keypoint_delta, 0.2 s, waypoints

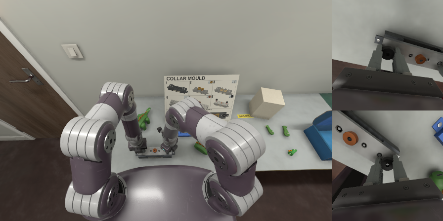R 19 852 301, 0 100 0, 66 0 75, 27. L -153 851 296, 0 100 0, 99 0 13, 28. Base. Camera 916, 0 82 57, 100 0 0

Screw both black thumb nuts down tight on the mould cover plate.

R499500500506500503500499496 L502499502492500499503499500 B500500500
